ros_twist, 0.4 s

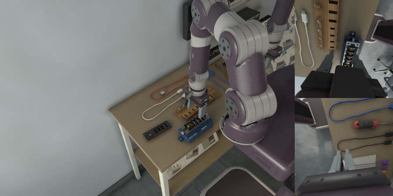R 298 -318 123, -1 1 -100, 100 0 -1, 12. L 330 104 95, 1 0 -100, -100 1 -1, 60. Base. Camera -156 618 940, 60 -34 -73, -59 -80 -11

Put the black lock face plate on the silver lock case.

right_twist: {linear: {x: 0.000, y: 0.001, z: 0.000}, angular: {x: 0.00, y: 0.00, z: 0.00}}
right_gripper: {position: 0.012}
left_twist: {linear: {x: 0.120, y: 0.251, z: -0.011}, angular: {x: 0.01, y: 0.00, z: -0.11}}
left_gripper: {position: 0.060}
cmd_vel: {linear: {x: 0.000, y: 0.000}, angular: {z: 0.000}}
